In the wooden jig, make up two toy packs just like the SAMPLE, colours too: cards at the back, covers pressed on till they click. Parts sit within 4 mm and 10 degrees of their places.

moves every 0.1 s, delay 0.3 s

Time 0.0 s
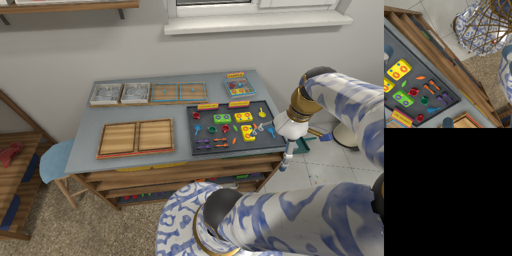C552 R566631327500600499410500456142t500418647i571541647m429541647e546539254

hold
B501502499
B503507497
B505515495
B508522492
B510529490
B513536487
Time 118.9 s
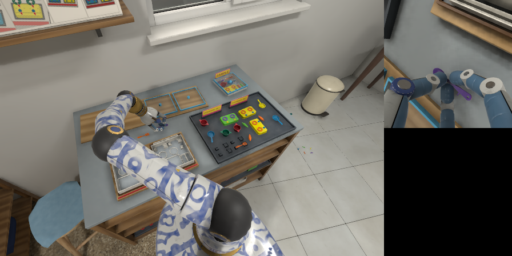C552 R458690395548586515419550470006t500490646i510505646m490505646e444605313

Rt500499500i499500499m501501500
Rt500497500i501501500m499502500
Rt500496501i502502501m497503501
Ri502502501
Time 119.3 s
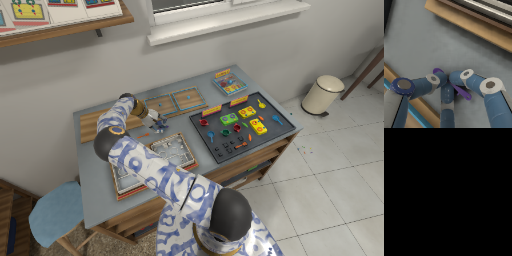C552 R458692395548587515419550470006t500490646i510505646m490505646e444606313

Rt500498501
Ri501501500
hold
hold
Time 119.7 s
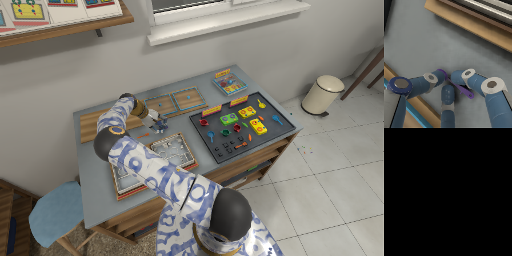C552 R458692396548587515419550470012t500486646i512507647m488507646e444606313

R500487500
R502474499
R516471495
R533475491e500472487
R547485487e501474488
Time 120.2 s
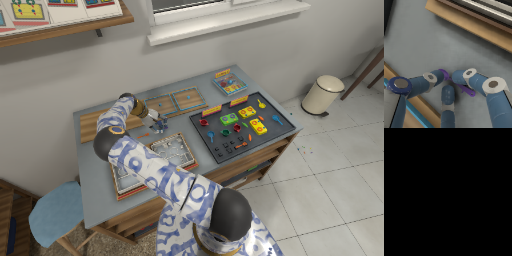C552 R458690395548587515419550470014t500485647i513507647m487507647e444605313

R555494483500500500500e504475492
R559499482e507476497
R560500482500500500500e510477502
R560500483500500501500e514478507
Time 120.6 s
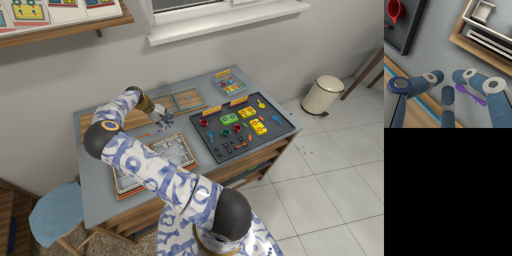C552 R470681392547587515418549470014t500485647i513508647m487507647e444593309

R560499483
R560499482
R560499483499500500500
R560500483
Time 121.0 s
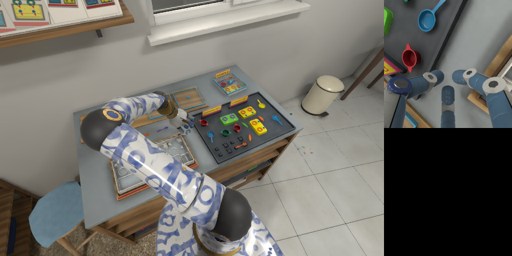C552 R496681384545588515418548470014t500485647i513508647m487508647e449582309

R560499483500500500500
R559499483e540479522
R559499483500500501500e545480522
R555500484e548482520
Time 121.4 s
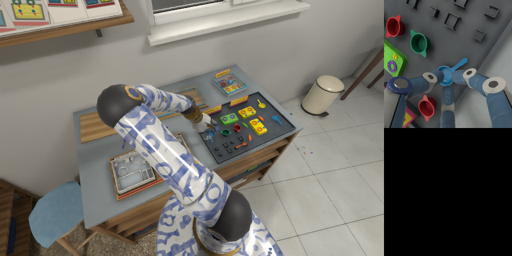C552 R522680377545588514417547469014t500485647i513508647m487508647e461571317

R549502486
R536509490
R523515494
R511511497
